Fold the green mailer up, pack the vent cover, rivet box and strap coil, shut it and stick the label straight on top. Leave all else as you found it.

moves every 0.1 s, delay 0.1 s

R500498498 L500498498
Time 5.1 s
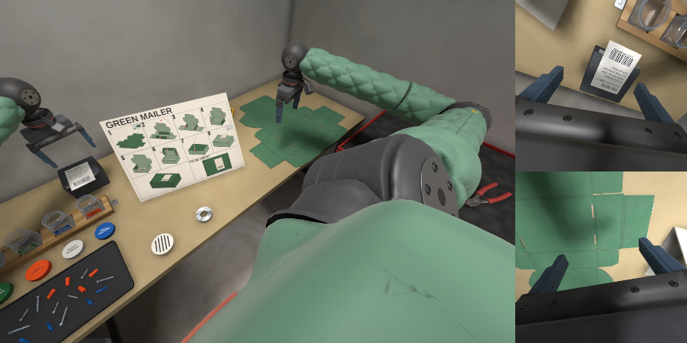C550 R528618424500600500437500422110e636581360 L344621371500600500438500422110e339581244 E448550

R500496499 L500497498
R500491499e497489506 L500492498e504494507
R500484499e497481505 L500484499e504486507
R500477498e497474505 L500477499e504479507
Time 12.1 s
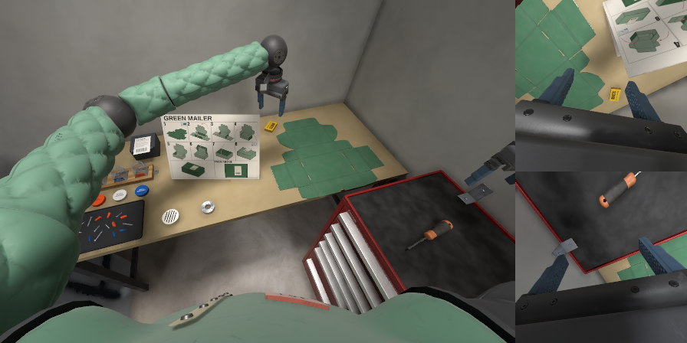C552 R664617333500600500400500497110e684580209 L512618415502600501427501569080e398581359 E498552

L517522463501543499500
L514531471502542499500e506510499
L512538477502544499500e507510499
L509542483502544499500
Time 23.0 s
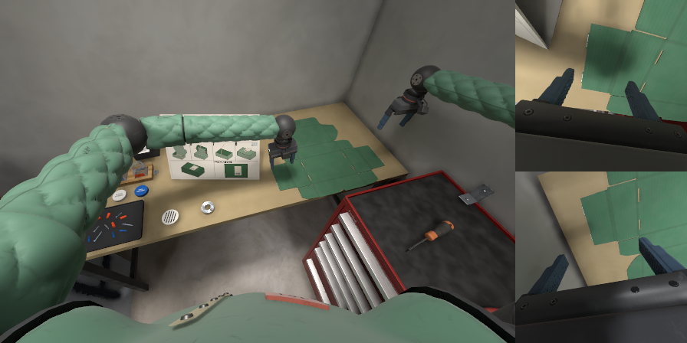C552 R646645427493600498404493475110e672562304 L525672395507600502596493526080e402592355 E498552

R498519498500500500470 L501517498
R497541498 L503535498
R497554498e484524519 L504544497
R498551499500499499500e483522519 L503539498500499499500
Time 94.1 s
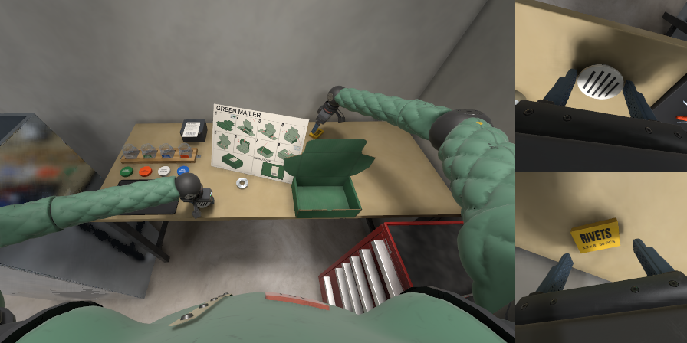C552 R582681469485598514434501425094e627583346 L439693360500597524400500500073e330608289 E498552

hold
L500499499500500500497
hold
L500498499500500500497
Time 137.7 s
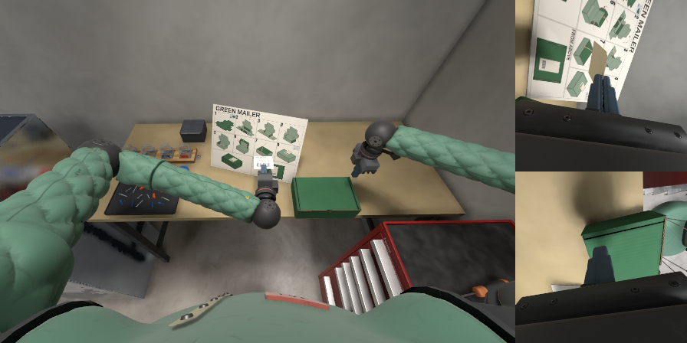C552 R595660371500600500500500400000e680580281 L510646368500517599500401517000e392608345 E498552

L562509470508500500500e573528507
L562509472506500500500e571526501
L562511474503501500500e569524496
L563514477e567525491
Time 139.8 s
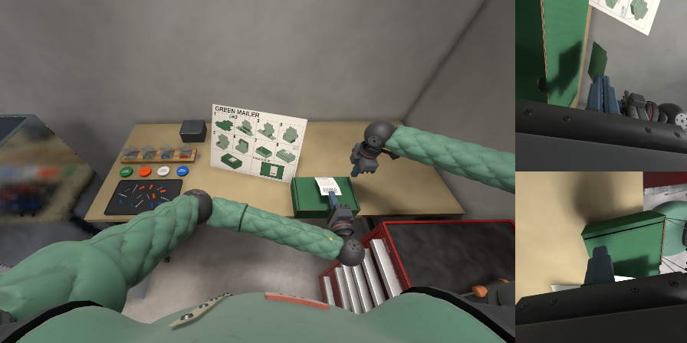C552 R591661372500600500500500400000e677582284 L566662352500509600500400509000e444645325 E498552

R448509497 L498518497e498525472
R449511497 L498515496e499522474
R458520497 L499514496e501514481
R469528497 L500513496500500500514e503507490
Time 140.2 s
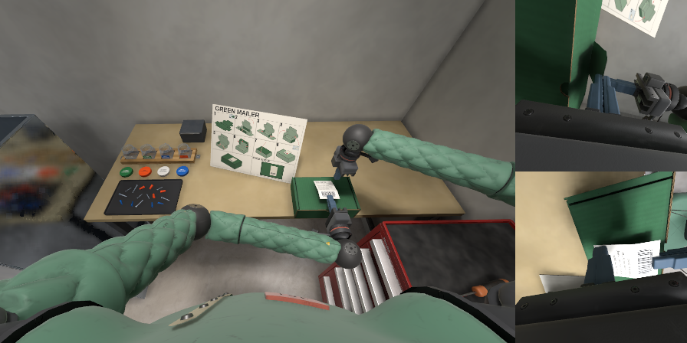C552 R571667371500600500501500400000e669593295 L567669351500509600500400509000e443654315 E498552

R484525498 L500506497
R494516498 L500500498
R499506499 L499497498
R499502499 L499498495
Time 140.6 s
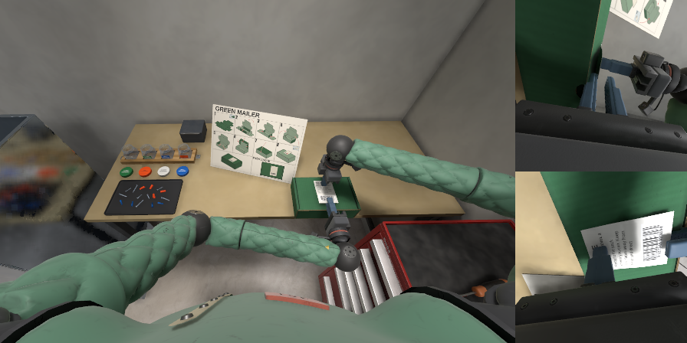C552 R567675371500600500500500400000e666598297 L567671350500509600500400509014e443655314 E498552

L499496483e501514482
L499494470e500526462
L499491460e500531451
R499501498 L496488460e498528451
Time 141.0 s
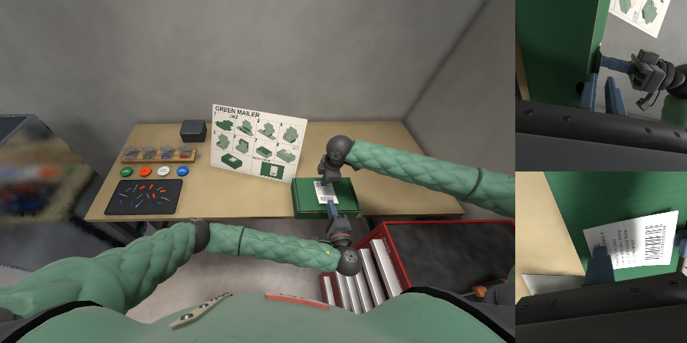C552 R567675371500600500500500400000e666598296 L567670342500509600500400509014e442664301 E498552

R499496497 L477488472496500500500e481519468
R499491494 L457488484491500500500e462514472
R499493485 L445486496489500500500e452512472
R499499477 L443485500489500500540e453506480
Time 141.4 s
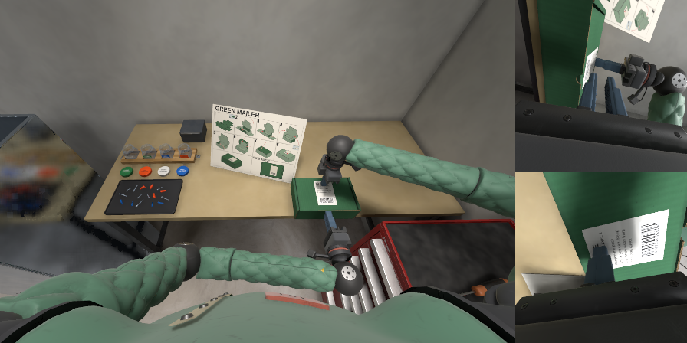C552 R566673370500600500500500400000e667597296 L554665333500518598500402518014e427671287 E498552

R499505481 L445484503489499500540e455498493
R500507491 L447484505489499499540e457494498
R500505498 L447485507489499500536e456492498
L445485507489500500500e455491498
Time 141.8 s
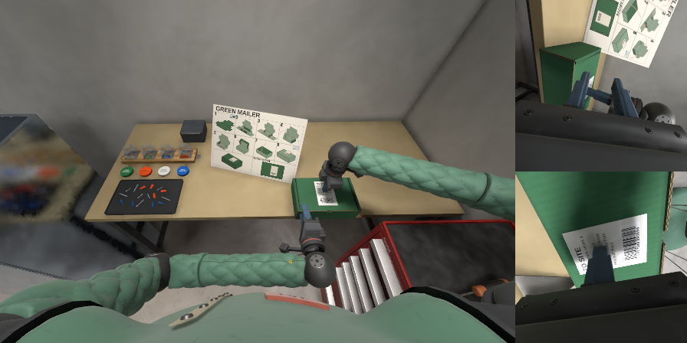C552 R567675364500600501500501400000e669597294 L532659335500535594500406535055e408669284 E498552

R500496498 L446484506488500500500e456489498
R500490495 L450486505489500500500e461489498
R500492487 L468490503494499500500e476491500
R500499479
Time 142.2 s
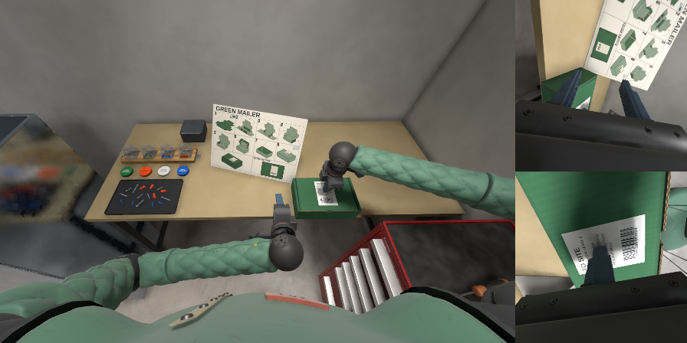C552 R567673362500600500500500400000e670596292 L511653338500549587500413549060e391665283 E498552

R500505483
R500508492 L501499498500500500500
R498506498 L499499499
hold
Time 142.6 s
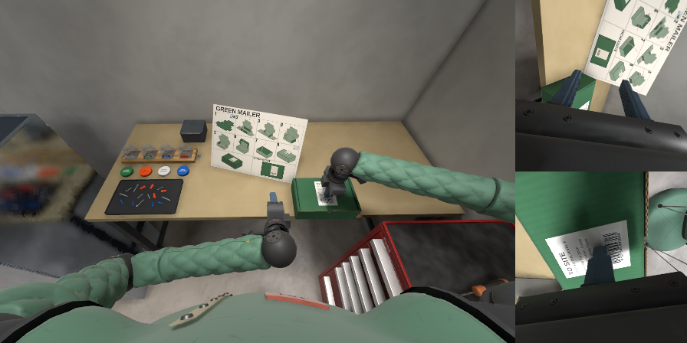C552 R568675357500600501500501400000e671596290 L510653338500550587500413550060e391665283 E498552

R498495498
R498490495
R499492487
R499498480
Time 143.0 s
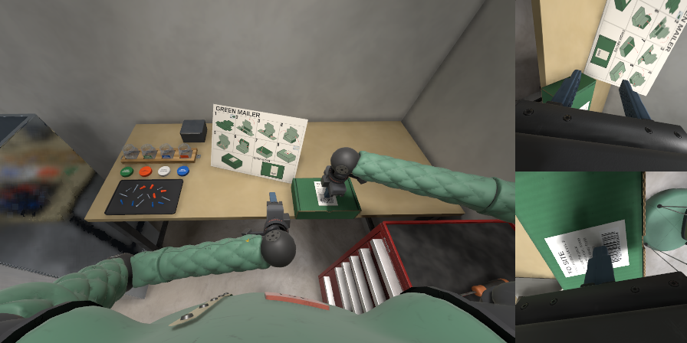C552 R567673356500600500500500400000e672595289 L510653338500550587500413550060e391665283 E498552

R500505483
R500509492
R499507498
hold
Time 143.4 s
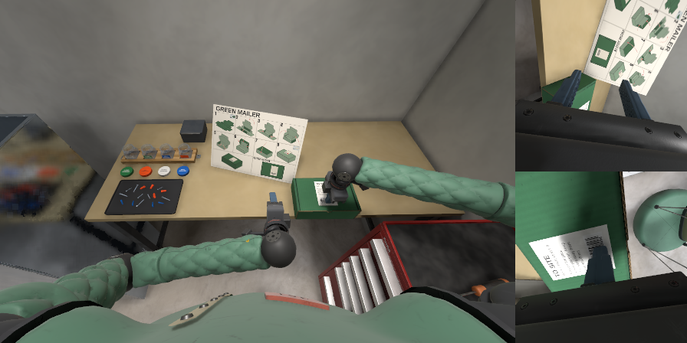C552 R568676351500600501500501400000e673595287 L510653338500550587500413550060e391665283 E498552

hold
hold
R499488499
R500472499500500500540
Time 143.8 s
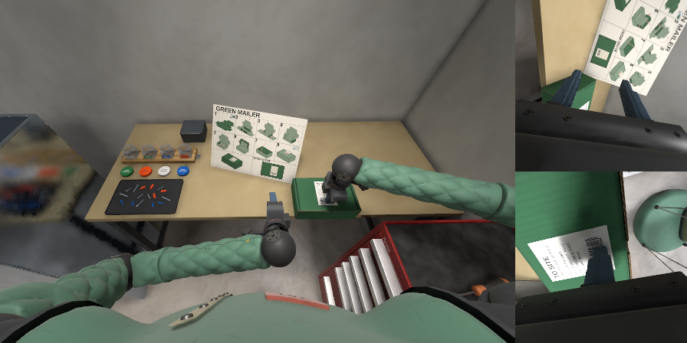C552 R568675351500600500500500400000e673595287 L510653338500550587500413550060e391665283 E498552

R509458498500500500540
R522455495500500500540
R540465492500500500540
R552480489500500500535
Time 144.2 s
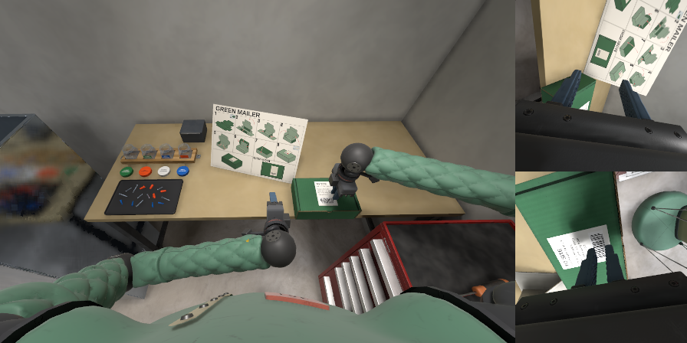C552 R577658349500600500500500400044e680582279 L510653338500550587500413550060e391665282 E498552

R558488489
R561489489
R558490489
R559489490
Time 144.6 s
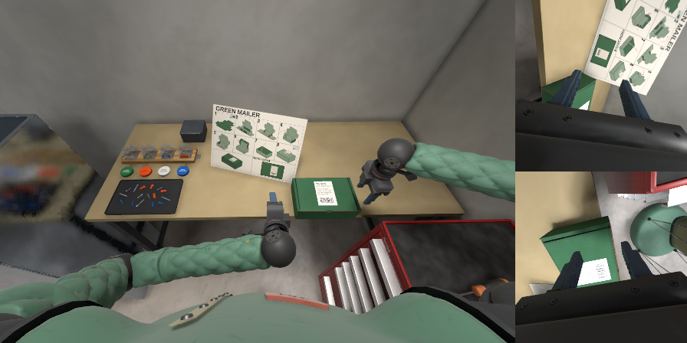C552 R599654345500600500501500400060e689562260 L510653338500550587500413550060e390665283 E498552

R559489490
R556490489
R534493493
hold
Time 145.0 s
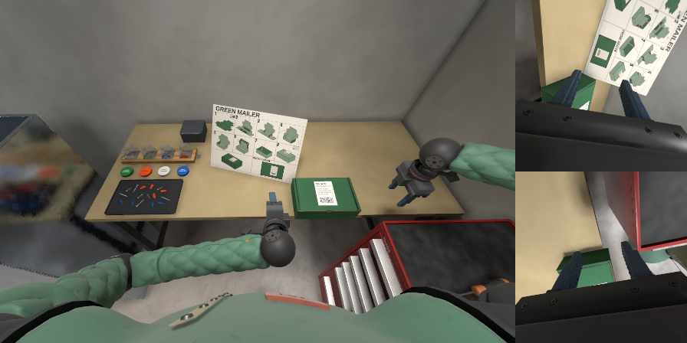C552 R624650341500600500500500400060e691546246 L509653338500550587500413550060e390665283 E498552

R499499499
hold
hold
hold
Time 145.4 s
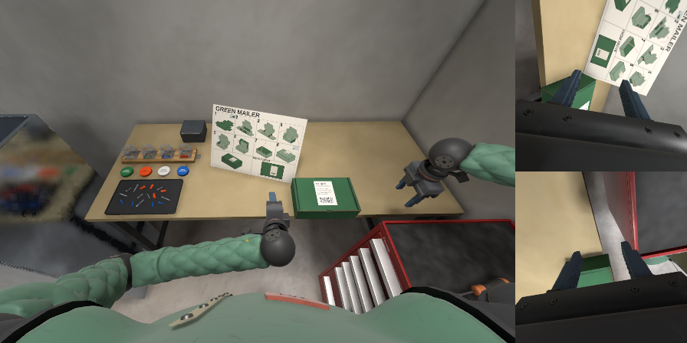C552 R625650341500600500500500400060e691546246 L509653338500550587500413550060e390665283 E498552

hold
R499497497
hold
hold
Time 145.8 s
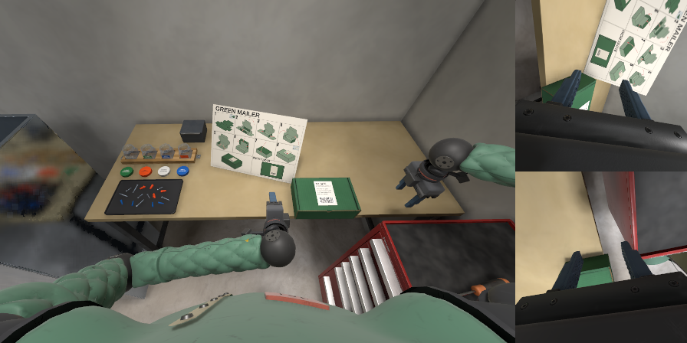C552 R625650341500600500500500400060e691546245 L509653338500550587500413550060e390665283 E498552

R499499499
hold
hold
hold
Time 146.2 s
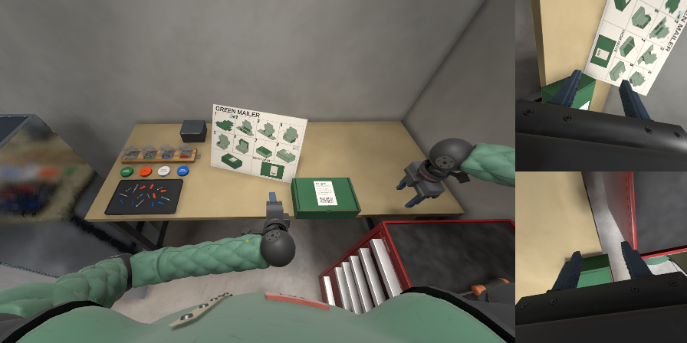C552 R625650341500600500500500400060e691546245 L509653338500550587500413550060e390665283 E498552

hold
hold
hold
hold
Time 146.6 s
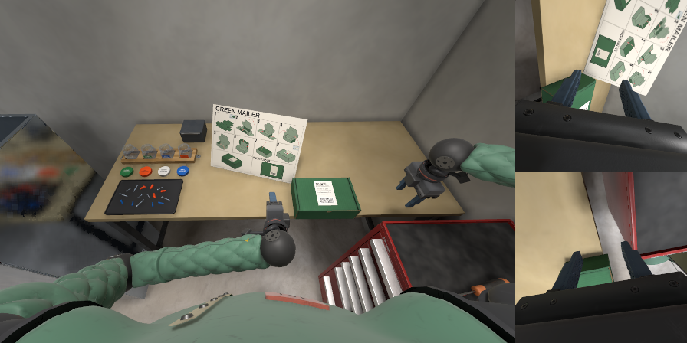C552 R625650341500600500500500400060e691546245 L509653338500550587500413550060e390665283 E498552

done
